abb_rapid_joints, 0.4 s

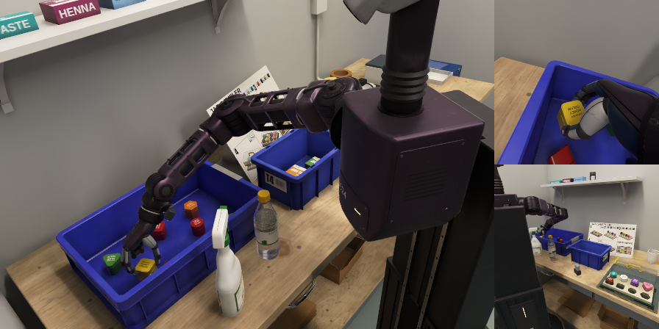R joints 62 53 -89 79 91 -26 10, 552 -214 106, -8 32 -94, 97 24 0, 43, tips 13 10 104, 20 65 105, 5 66 105, -8 33 51, -18 33 46. Torso joints 867. Base. Camera 380 502 846, -12 -81 -57, -97 21 -9
MoveAbsJ [62.3,53.4,-89.1,79.3,91.1,-26.1,10.5], vmax, fine, tool0;
g_MoveTo 43.1;
Set_thumb [12.7,10.3,104.4];
Set_index [20.4,65.5,105.0];
Set_middle [5.2,66.4,104.9];
Set_ring [-8.3,33.4,50.7];
Set_little [-17.8,33.1,45.7];
Set_torso [867.1];
Set_base [0.0,0.0,0.0];

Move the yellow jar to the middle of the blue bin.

MoveAbsJ [55.1,69.0,-87.5,90.2,62.6,-19.6,48.8], vmax, fine, tool0;
g_MoveTo 28.3;
Set_thumb [14.2,29.0,101.5];
Set_index [19.1,55.6,103.5];
Set_middle [5.2,55.9,102.3];
Set_ring [-8.2,33.8,48.2];
Set_little [-17.7,33.0,44.0];
